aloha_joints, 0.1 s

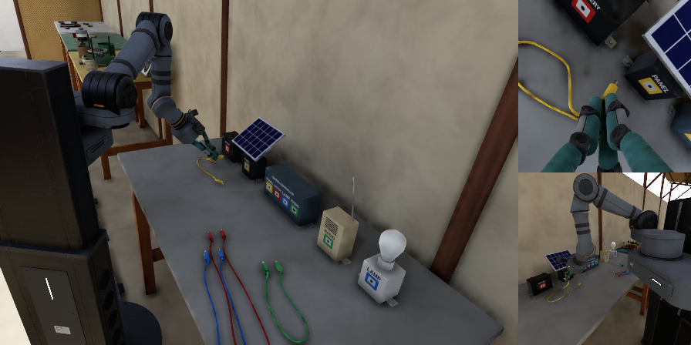R joints 100 -93 57 128 -149 51 -98, 413 -345 84, 37 -53 -76, 44 -62 65, 7. Torso joints 861. Base. Camera -787 -583 690, 87 4 -48, 9 -99 7
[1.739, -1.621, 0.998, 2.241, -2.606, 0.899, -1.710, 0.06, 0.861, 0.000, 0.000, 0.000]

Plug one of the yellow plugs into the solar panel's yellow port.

[1.802, -1.606, 1.009, 2.253, -2.666, 0.922, -1.701, 0.00, 0.861, 0.000, 0.000, 0.000]
